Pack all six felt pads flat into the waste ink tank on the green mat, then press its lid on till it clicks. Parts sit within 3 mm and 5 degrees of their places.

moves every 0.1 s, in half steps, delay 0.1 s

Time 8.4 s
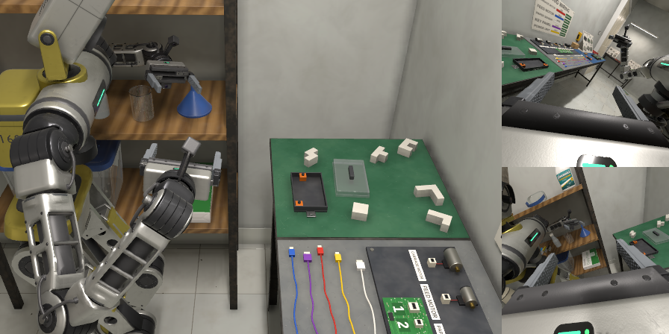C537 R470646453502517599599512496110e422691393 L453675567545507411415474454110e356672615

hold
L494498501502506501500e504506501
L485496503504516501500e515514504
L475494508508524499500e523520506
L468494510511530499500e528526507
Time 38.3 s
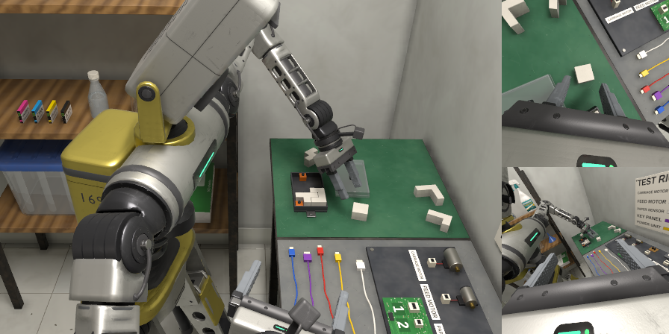C537 R517637366530517594594512468110e453682323 L568714506545581463437500422055e499624561

L523500491501470498500
L525502489500468500500
L531508484500458500500
L534514484500456500500
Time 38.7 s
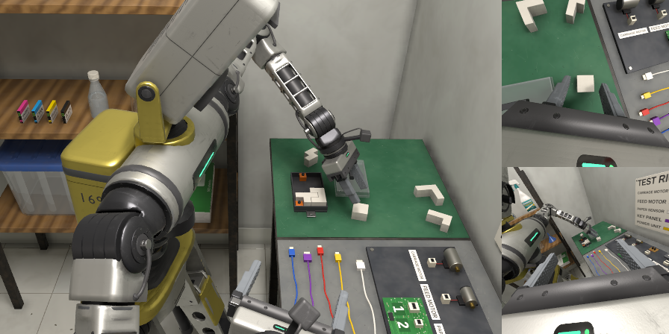C537 R517637366530517594594512468110e454682323 L573715503553581475457500410055e500631561

L523520491498470499500
L510522498500486500500
L501514498500496500500
hold
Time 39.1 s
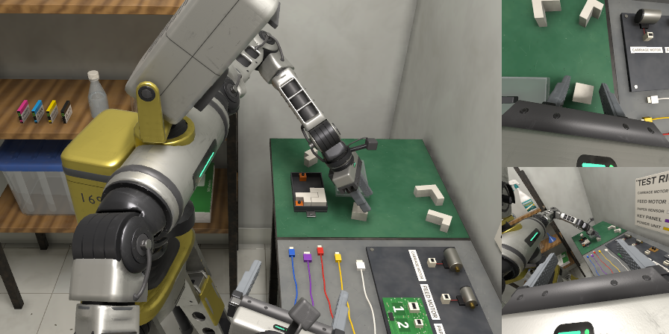C537 R517637366530517594594512468110e454682323 L577719501557581485475500403055e506641560

hold
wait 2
L498510499
L498522499
L498528499
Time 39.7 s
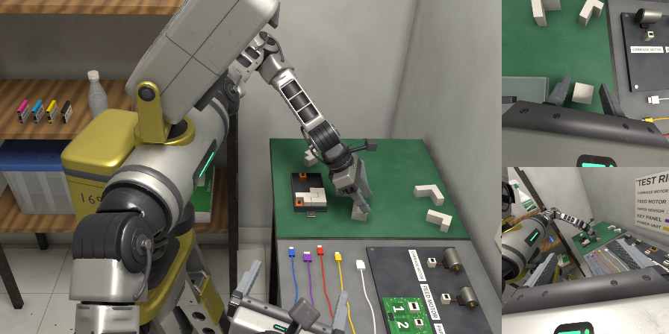C537 R517637366530517594594512468110e454682323 L577719501557581485475500403055e506642560

L500524500
L500514500
L500504500
hold
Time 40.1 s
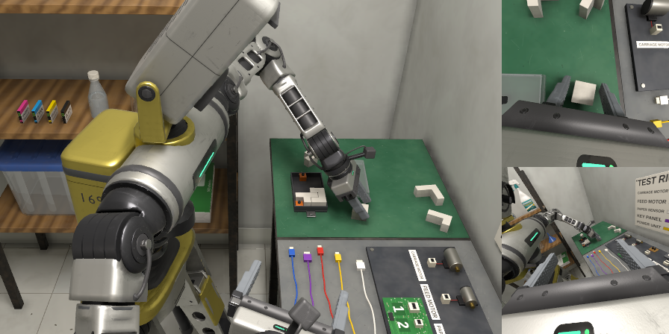C537 R517637366530517594594512468110e454682323 L577724501557581485475500403055e507645559

hold
L500500500500500500473
hold
hold
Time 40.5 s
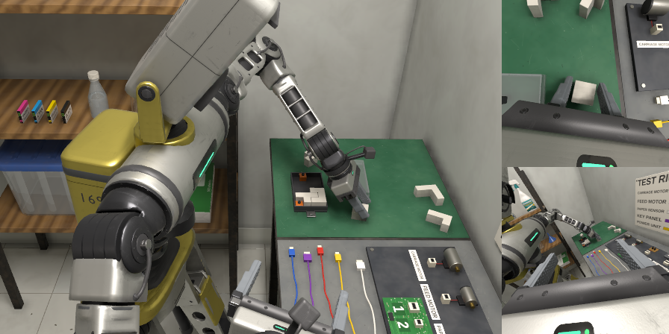C537 R517637366530517594594512468110e454682323 L577724501557581485475500403038e507645559

hold
L500492500
L500480500
L500462500500500500494
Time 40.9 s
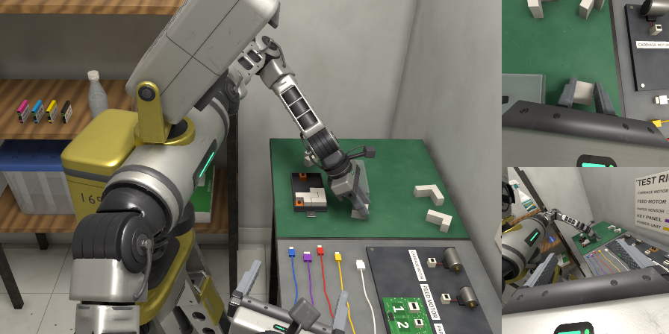C537 R517637366530517594594512468110e454682323 L577723501557581485475500403033e507644559

L500444500
L492442506500488500500
L482454516500470500500
L464474528500448500500
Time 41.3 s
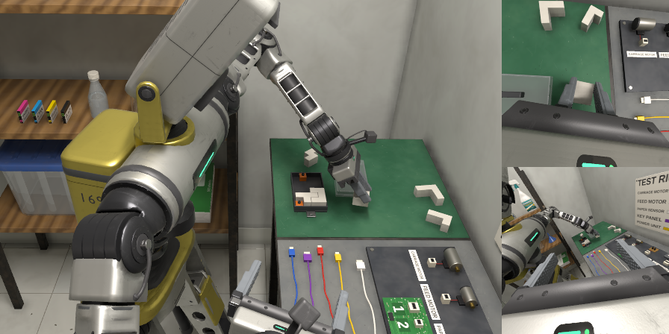C537 R517637366530517594594512468110e454682323 L575712502558581489481500402032e505638560

L451490537500426500500
L442500545502412501500
L438502547502406501500
L432502548500404500500
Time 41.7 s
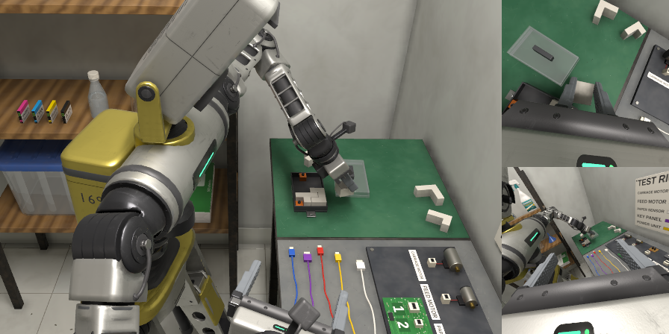C537 R517637366530517594594512468110e454682323 L564710510554581522537500407032e505639560

L426502545500402500500
L422502544502404501500
L420502540502406501500
L425506534502414501500
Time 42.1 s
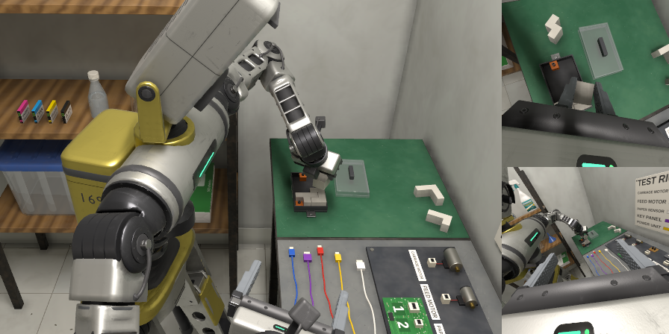C537 R517637366530517594594512468110e454682323 L548710520527581552589499455032e510647558

L439514527500430503500
L459522518500452503500
L480528509500476500500
L492524501500492500500
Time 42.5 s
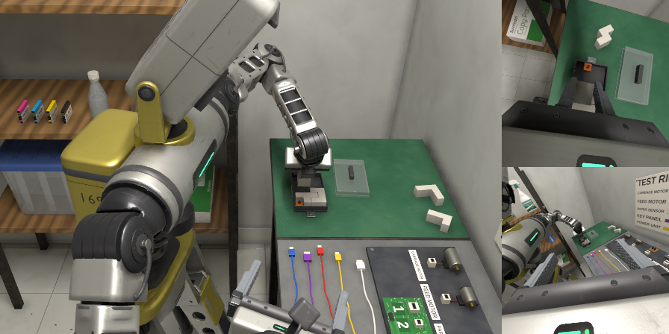C537 R517637366530517594594512468110e454682323 L537713525501581559600500499032e510649557

L498512499
hold
hold
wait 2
L501506498
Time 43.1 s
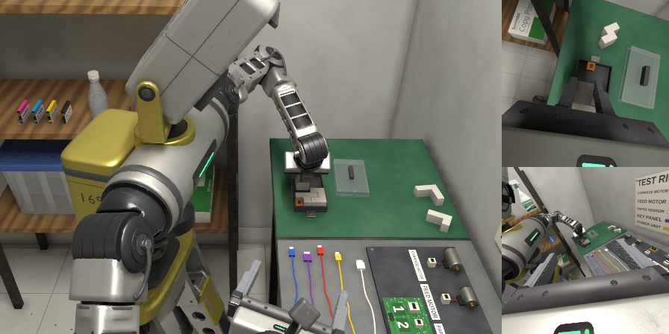C537 R517637366530517594594512468110e454682323 L536715525500581559600500500032e510651557

L501516498
L500524497
L498528499498500499500
L498528499
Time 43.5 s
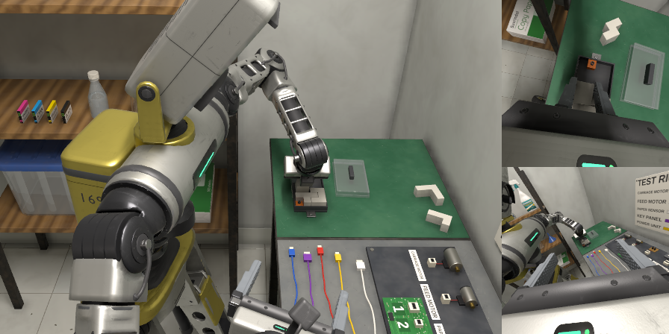C537 R517637366530517594594512468110e454682323 L536719525500581559600500500032e511653556

L500522500
L500512500
hold
hold
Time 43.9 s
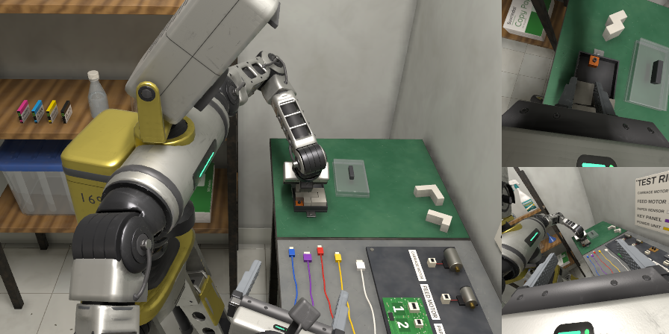C537 R517637366530517594594512468110e454682323 L536723525500581559600500500032e511654556

L500502500499500502514
hold
L500500500500500500500
L500500500
L501494498
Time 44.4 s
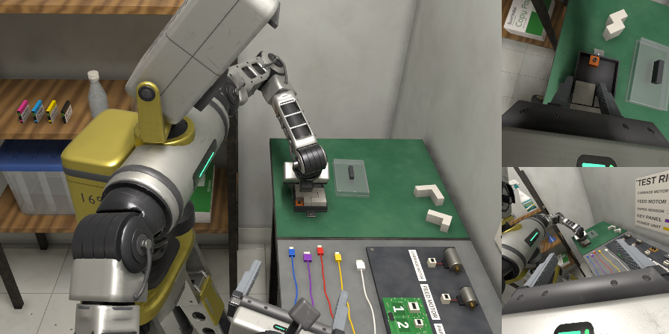C537 R517637366530517594594512468110e454682323 L536723525500581558600500500046e511654556

L500480500
L510466500500504500500
L526454500500512500500
L554460501500526500489
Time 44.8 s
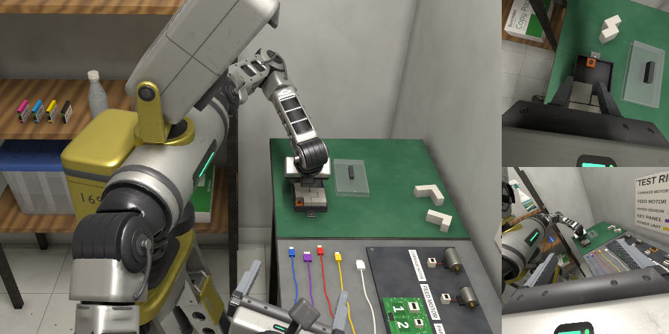C537 R517637366530517594594512468110e454682323 L538718525501581558600500498046e511653556

L587482502500544500500
L612496502500556500500
L624500501500562500500
L626500498501564498500e511496496
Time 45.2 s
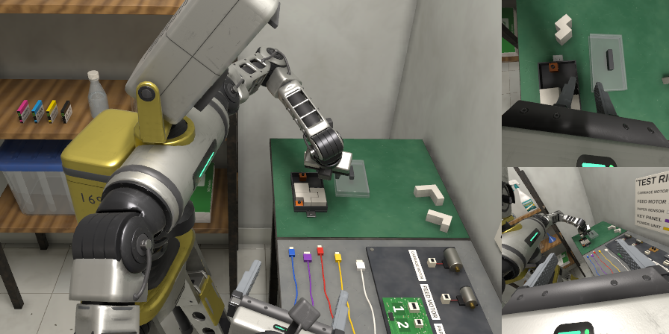C537 R517637366530517594594512468110e454682323 L558714525520581554593500464035e512651556

L626500498501566498500e510492498
L625500497498566499500
L623500495498564499500
L623500495498564499500
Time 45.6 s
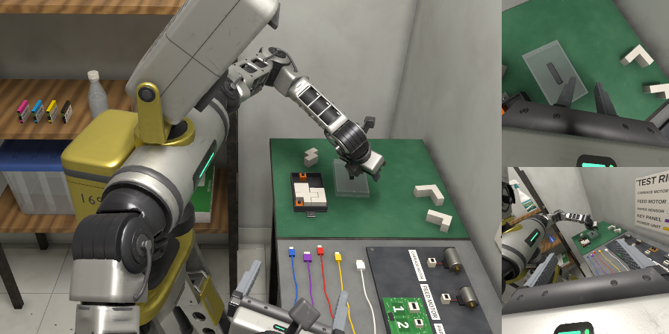C537 R517637366530517594594512468110e454682323 L585714525544581538566500425035e514651555

L622500494500566500500
L612502494500562497500
L596508494500552497500
L568516496498536499500
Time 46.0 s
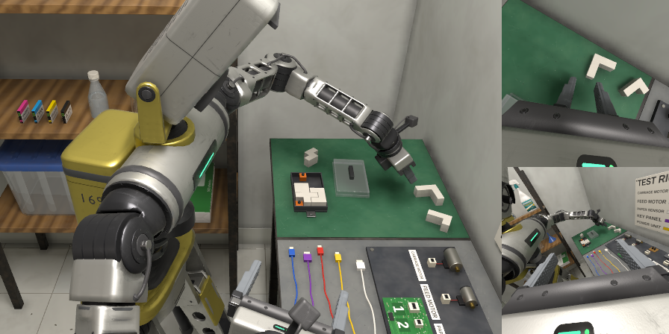C537 R517637366530517594594512468110e454682323 L610714524556581515526500403035e518653552

L537524497498520499500
L511524499
L501514498
hold
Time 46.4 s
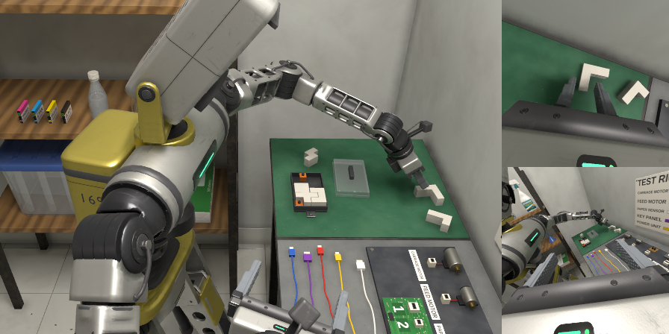C537 R517637366530517594594512468110e454682323 L617718523558581507513500401035e522657549

hold
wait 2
L500510503
L500522503
L500528500500502500500
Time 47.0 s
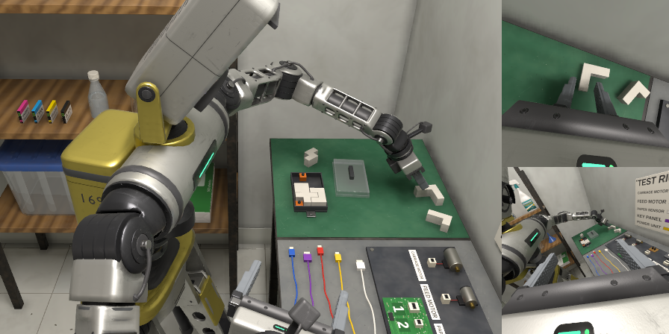C537 R517637366530517594594512468110e454682323 L617719523558581507513500401035e522657549

L500524497
hold
L500504500
hold
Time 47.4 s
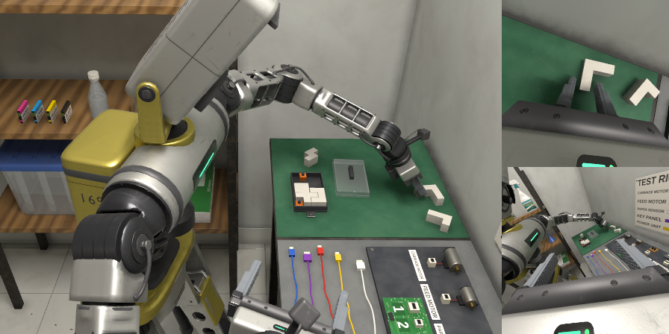C537 R517637366530517594594512468110e454682323 L617724523558581507512500401035e522659548

hold
L500500500500500500479
hold
hold
hold
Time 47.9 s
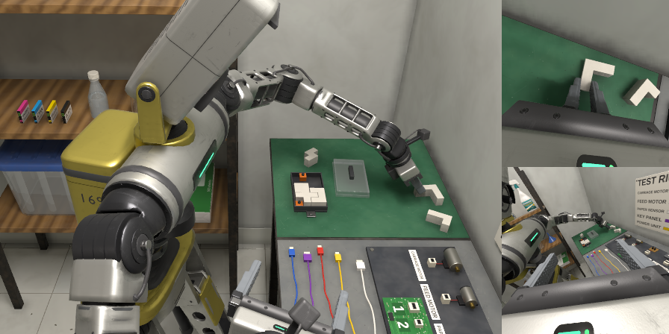C537 R517637366530517594594512468110e454682323 L617724523558581507512500401018e522659548

L500498500
L500486500500500500495
L500470500
L500452500
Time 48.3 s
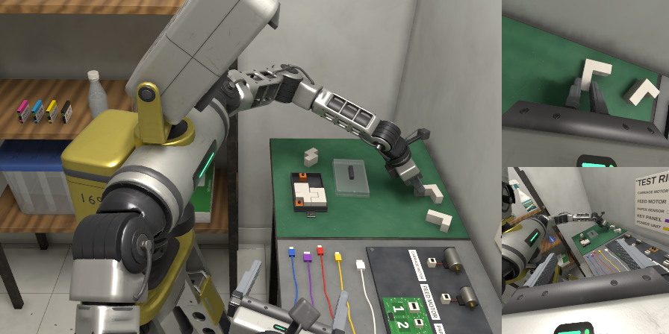C537 R517637366530517594594512468110e454682323 L617723523558581507512500401016e522659548

L497442500500504500500
L487448500500520500500
L475464495500536500500
L463482495500552500500
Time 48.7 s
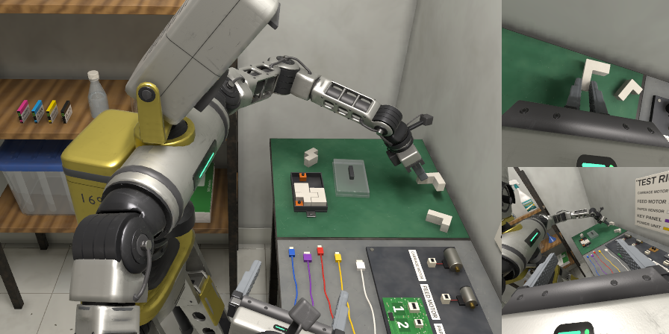C537 R517637366530517594594512468110e454682323 L616712523559581503506500400015e520654551

L454496493499564502500
L450502495499568502500
L450500495500568500496
L450500495500566500508
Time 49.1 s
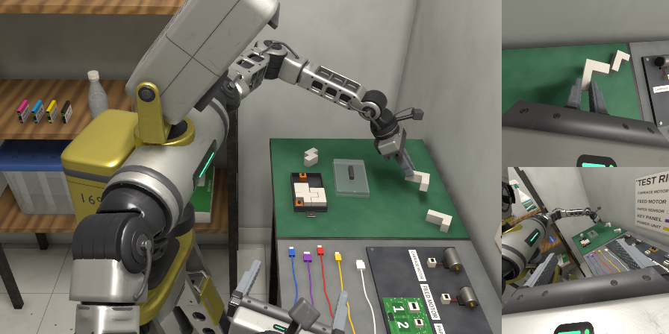C537 R517637366530517594594512468110e454682323 L606710522554581478462500407015e511646557

L447498495500568500500
L443500494498574499500
L437500495498578499500
L430500497500586500500
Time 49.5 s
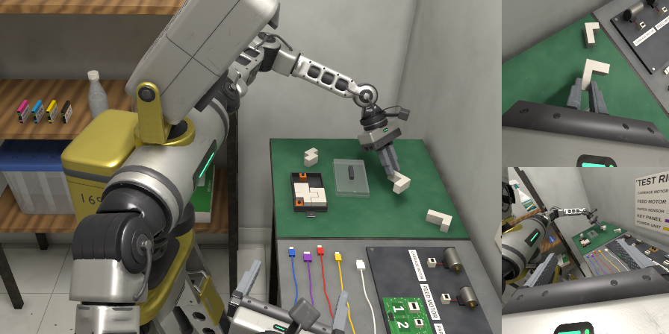C537 R517637366530517594594512468110e454682323 L595710521536581454421500438015e508642559

L425498500500594500500
L421500502500596500500
L418500505500598500500
L418500508500598500500
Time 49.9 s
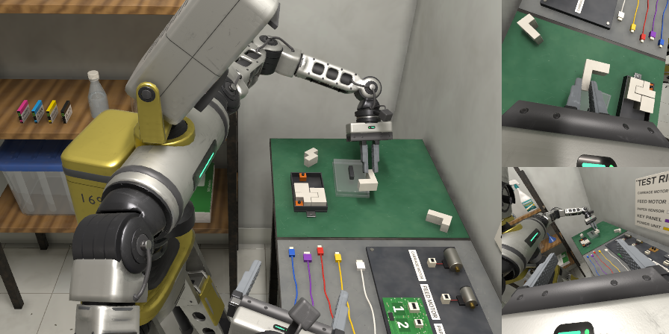C537 R517637366530517594594512468110e454682323 L579710521500581441400500501015e510644558

L420502512500596500500e522512489
L422502513502596501500e518506491
L423500514502598501500
L426500517502596501500
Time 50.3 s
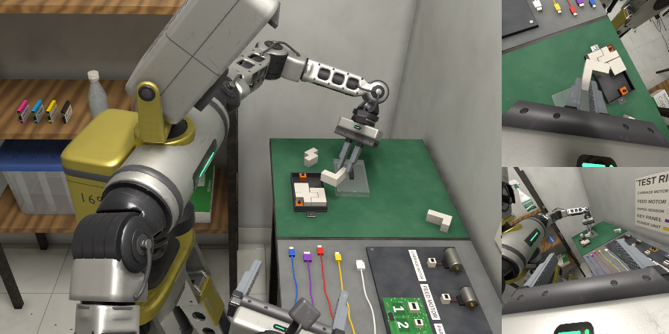C537 R517637366530517594594512468110e454682323 L561710523461581456426501567015e513647556

L432502519500590500500
L445510517500576500500
L459518512500556500500
L478524508500532500500
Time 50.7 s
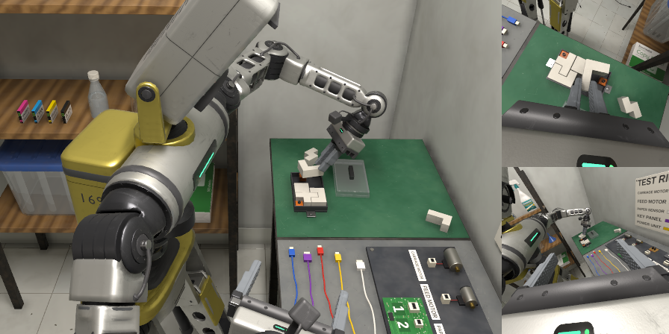C537 R517637366530517594594512468110e454682323 L546711527442581490483500599015e513647556

L492526504500514500500
L498518499
hold
L500500500
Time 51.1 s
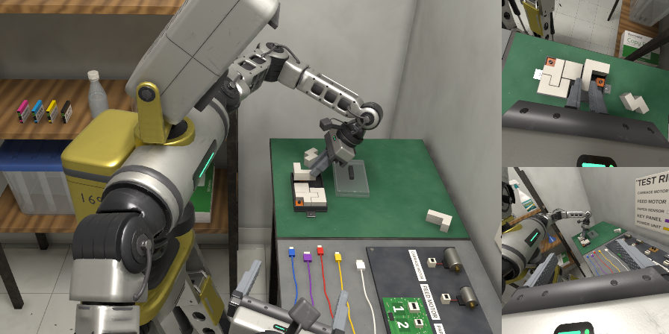C537 R517637366530517594594512468110e454682323 L543715528441581499499500600015e513648556

hold
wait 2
L502508501
L502516501502500501500
L500524500
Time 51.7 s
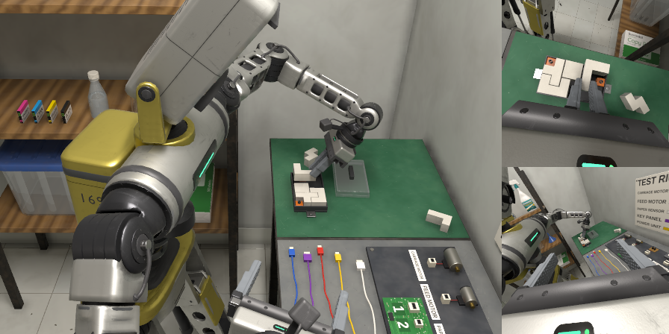C537 R517637366530517594594512468110e454682323 L543716528441581499499500600015e513648556

L498530499
L498528499
L500522500
L500512500
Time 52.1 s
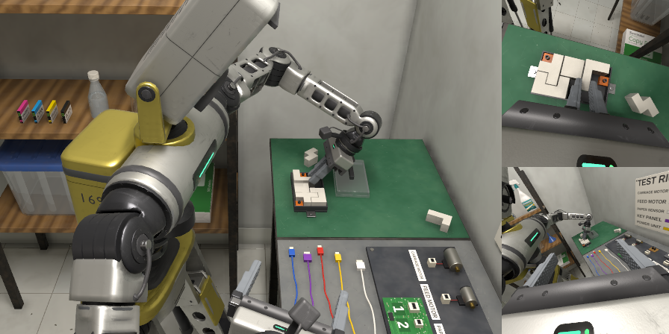C537 R517637366530517594594512468110e454682323 L543722528441581500499500600015e514651555

L500504500
L500502500
hold
L500502500500500500511
hold
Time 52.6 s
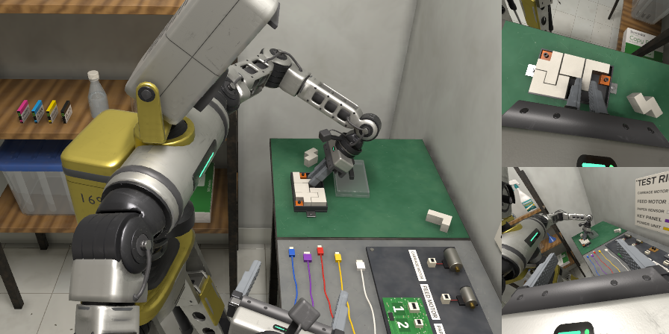C537 R517637366530517594594512468110e454682323 L543723528441581500499500600015e515651555

hold
hold
L500498500
L500486500
L501470498500496500500
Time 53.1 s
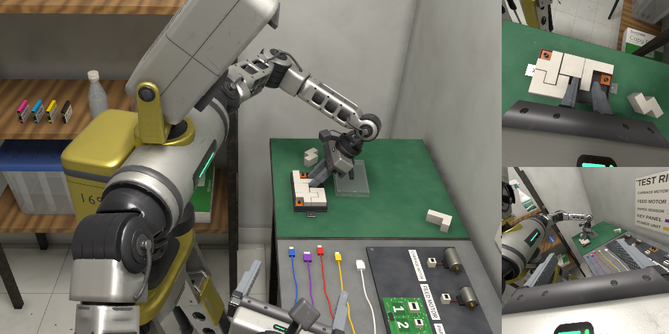C537 R517637366530517594594512468110e454682323 L543723528441581500499499600026e515651555

L512458492500484500500
L528456485499470502509
L553472471500444503500
L573490456499422504500
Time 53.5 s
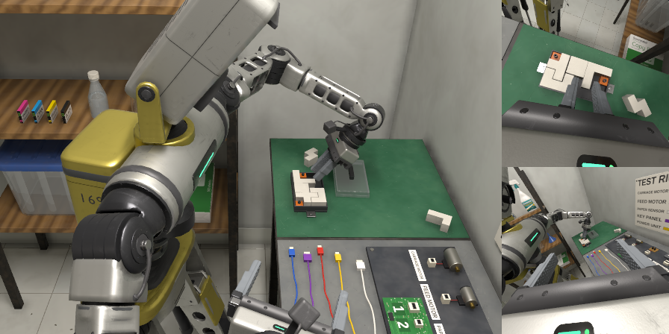C537 R517637366530517594594512468110e454682323 L546715526441580492487500599034e514649555

L586498452496408505500
L595500451497402503500
L598500451496400502500
L599500452496400502500
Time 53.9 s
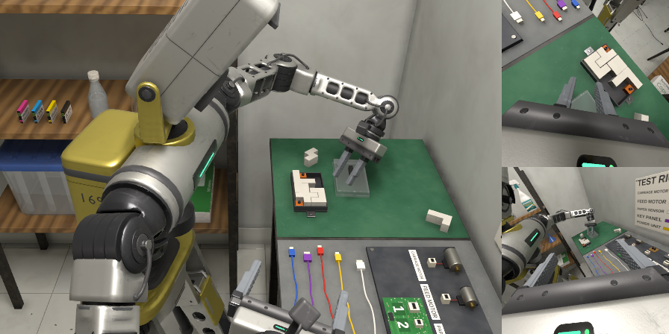C537 R517637366530517594594512468110e454682323 L564714516456578456428499570035e519654552

L602500458496400502500e493496505
L606500460496398499500e490490510
L606500463497398497500e485488511
L600500466495402496500
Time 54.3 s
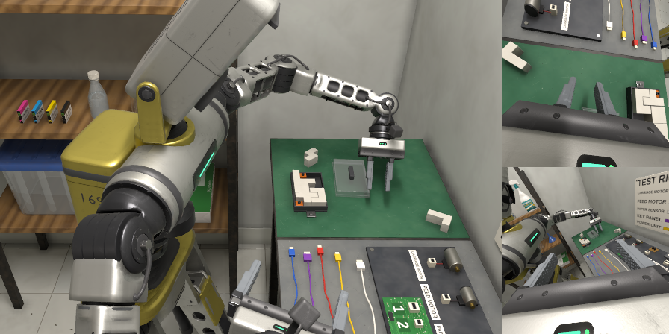C537 R517637366530517594594512468110e454682323 L587714507499576435400499501035e518654552

L588500472495414496500
L573500480497428497500
L565500484498434496500
L560504484498440496500
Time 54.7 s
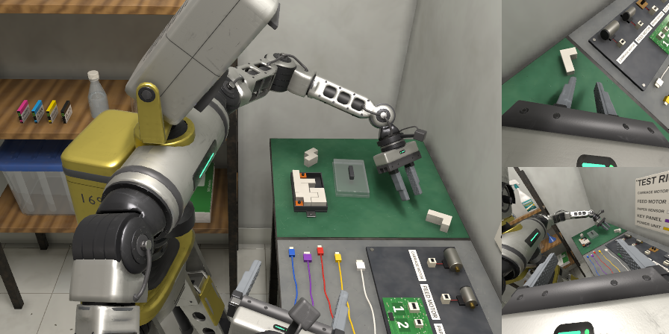C537 R517637366530517594594512468110e454682323 L606714501540574446420499440035e518653552

L555506483500444497500
L541514488500456497500e519522480
L524522493500474497500e511526483
L510524500498488499500
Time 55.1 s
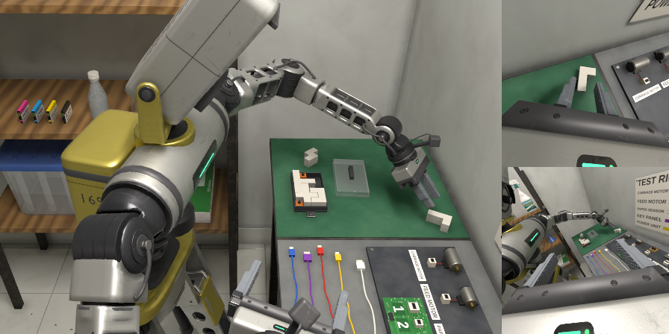C537 R517637366530517594594512468110e454682323 L618715497560572465449500414035e523656548

hold
hold
hold
hold
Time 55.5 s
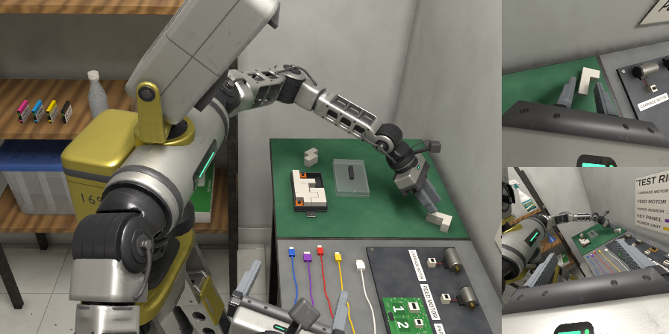C537 R517637366530517594594512468110e454682323 L619718497562572468454500411035e524659547

hold
L497512500
L497524500
L497528500
L500524500
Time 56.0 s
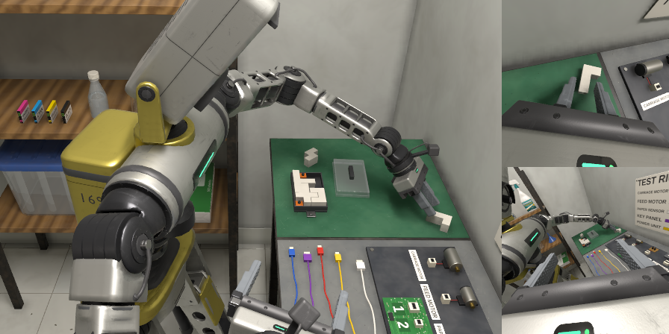C537 R517637366530517594594512468110e454682323 L619722497562572468454500411035e524659547

L500514500
L500504500
hold
L500500500
L500500500500500500479
hold
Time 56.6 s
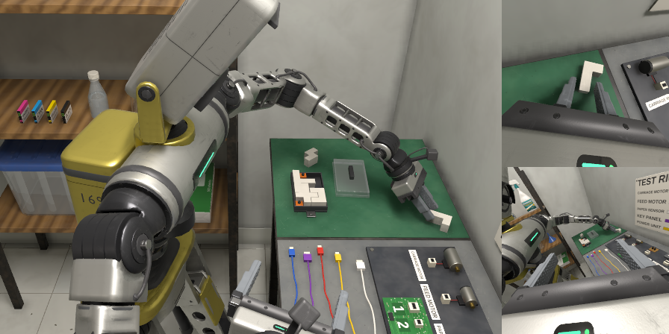C537 R517637366530517594594512468110e454682323 L619724497562572468454500411035e524661546

hold
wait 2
L500500500500500500496
hold
hold
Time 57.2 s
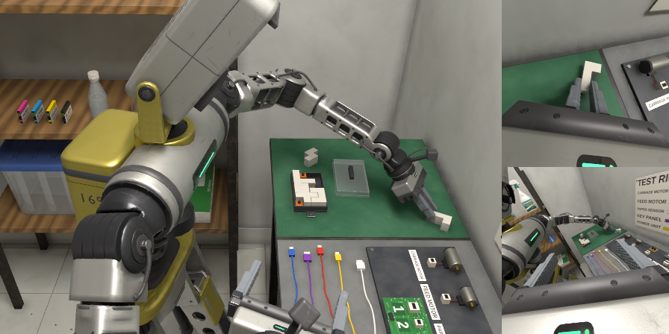C537 R517637366530517594594512468110e454682323 L619724497562572468454500411016e524661546

hold
Le491520498
Le488532495
Le488534493
Le488532493
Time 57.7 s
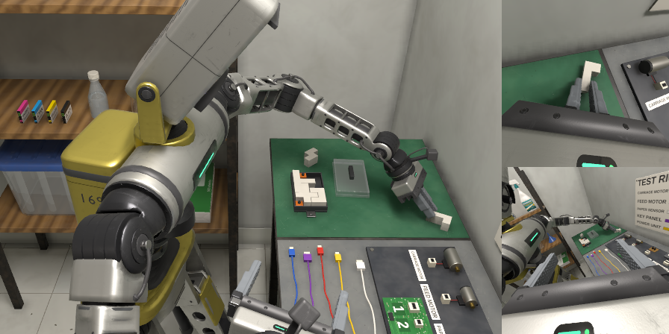C537 R517637366530517594594512468110e454682323 L619724497562572468454500411015e523664546

Le488534490
Le487538487
Le487540484
L501500498e487540481
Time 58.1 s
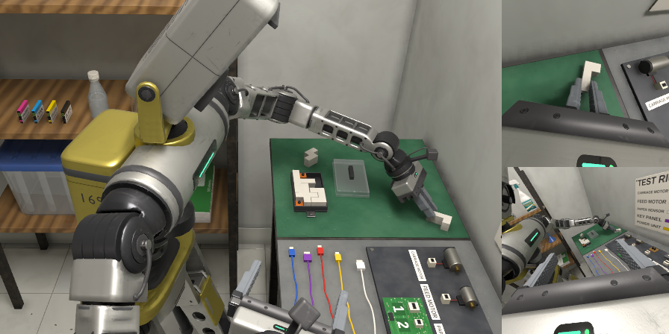C537 R517637366530517594594512468110e454682323 L619724497562572468454500411015e520672543

Le488542477
L500500500e488542474
Le489542470
Le490540468
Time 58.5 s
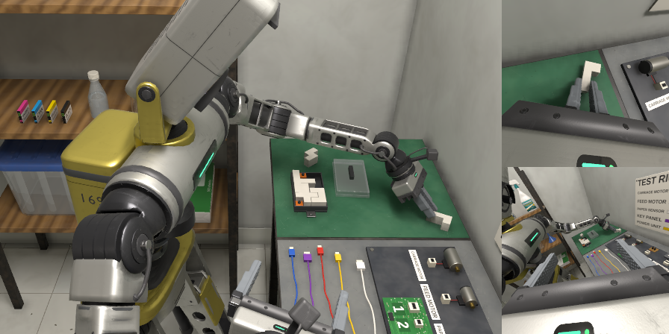C537 R517637366530517594594512468110e454682323 L619724497562572468454500411015e517681539

hold
Le498510490
hold
hold
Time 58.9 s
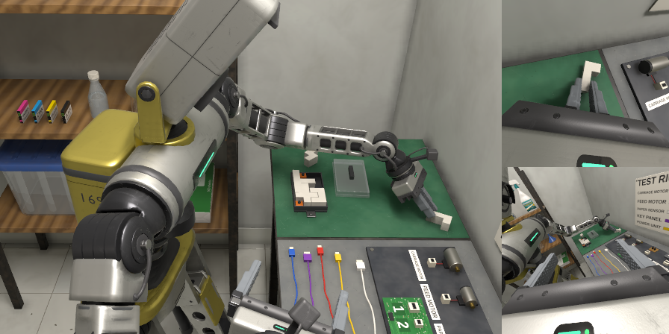C537 R517637366530517594594512468110e454682323 L619724497562572468454500411015e515686534

hold
L500486500
L500468500
L499446502500502500500
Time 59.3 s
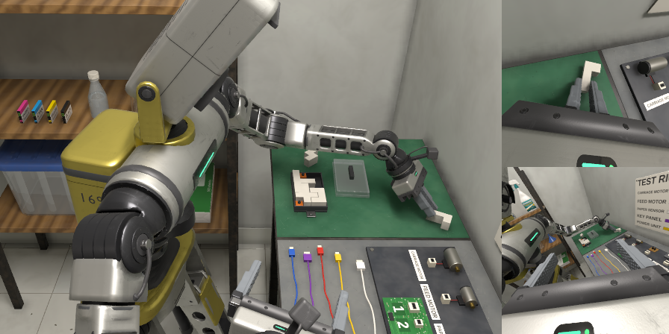C537 R517637366530517594594512468110e454682323 L619722497562572468454500411015e515686534

L491436505500506500500
L465448518500516500500
L434472533500528500500
L409488544500542500500e432464563
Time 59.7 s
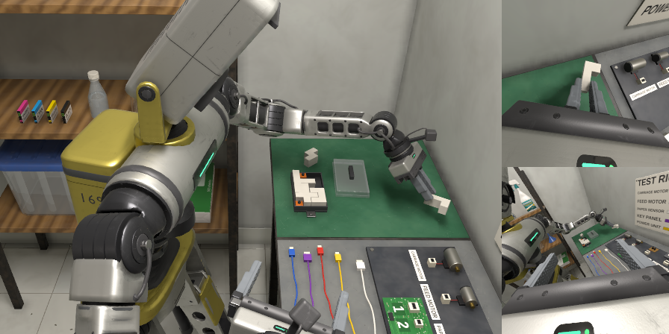C537 R517637366530517594594512468110e454682323 L613711500559572463446500416015e514681540

L394496550500550500500e423466556
L386500554499552502500e422472544
L384500555499552502500e427486528
L383500557500554500500e433498515
